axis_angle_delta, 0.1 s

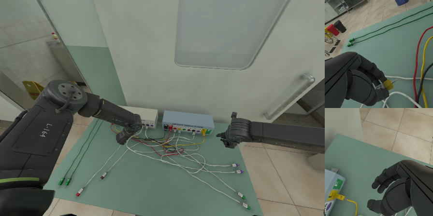R 433 -311 172, 48 35 -80, -22 -84 -50, 19, tips 13 23 104, 20 55 106, 5 55 105, -8 34 55, -18 33 50. L 469 235 77, 17 1 -99, 40 -92 6, 8, tips 12 -28 104, 20 -48 106, 5 -49 105, -8 -35 47, -18 -35 43. Base. Camera 135 -1 696, 70 0 -71, 1 -100 0

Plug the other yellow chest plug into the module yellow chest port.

right position: 0.0 0.0 0.0; thumb: -0.1 -0.1 0.0; index: 0.0 0.0 0.0; middle: 0.0 0.1 0.0; little: -0.1 0.0 -0.1
left position: 1.7 -0.3 0.1; rotation: -0.11 -0.04 -0.99 13.6; gripper: 0.0; thumb: 0.3 -1.7 -0.6; index: -0.2 0.9 -0.4; middle: 0.0 0.8 -0.3; ring: 0.0 0.0 0.0; little: 0.0 0.0 0.0
